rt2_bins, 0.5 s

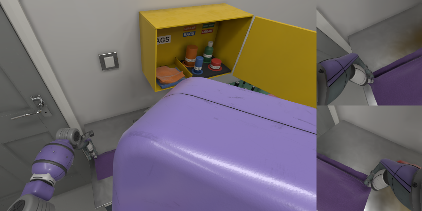R 617 -122 29, -42 23 -88, 90 0 -44, 0, tips 13 49 122, 22 50 126, 4 54 129, -13 47 121. L 626 127 30, -43 -22 -88, -90 0 44, 0, tips 15 -41 125, 22 -51 126, 8 -49 125, -13 -47 122. Base. Camera 109 11 824, 65 -29 -70, -39 -92 2

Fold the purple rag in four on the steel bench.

0 128 128 128 128 128 128 192 124 83 146 131 161 138 127 154 135 128 142 129 128 128 128 128 128 128 197 123 173 146 130 93 139 127 106 133 128 113 128 128 128 128
